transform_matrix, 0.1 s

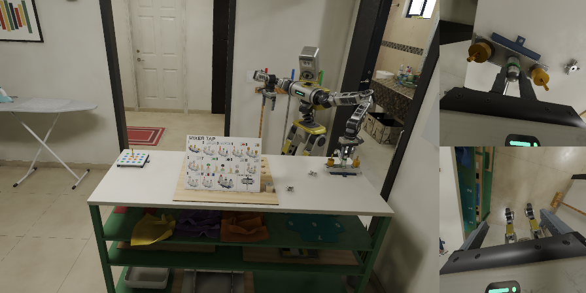R 404 8 263, 0 0 -100, 0 -100 0, 110. L 223 626 118, 0 1 -100, 97 -26 0, 27. Base. Camera 1616 1708 927, -39 -81 -44, -91 42 3
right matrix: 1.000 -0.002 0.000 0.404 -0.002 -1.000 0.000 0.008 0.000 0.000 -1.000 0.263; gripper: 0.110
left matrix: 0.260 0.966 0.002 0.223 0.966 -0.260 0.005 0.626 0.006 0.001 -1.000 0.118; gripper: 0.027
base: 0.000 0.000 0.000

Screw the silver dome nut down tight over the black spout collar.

left matrix: 0.690 0.724 0.004 0.224 0.724 -0.690 0.003 0.626 0.005 0.001 -1.000 0.118; gripper: 0.015
